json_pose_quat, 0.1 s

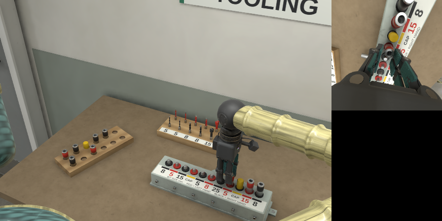R 593 -468 102, -1 0 -100, -86 52 1, 29. Base. Camera -268 -241 942, 83 -4 -56, -5 -100 -2
{"arm": {"position": [0.593, -0.468, 0.102], "rotation": [0.002, 0.492, -0.871, -0.003], "gripper": 0.029}, "base": [0.000, 0.000, 0.000]}

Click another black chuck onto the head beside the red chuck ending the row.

{"arm": {"position": [0.610, -0.446, 0.106], "rotation": [0.002, 0.490, -0.872, -0.003]}}
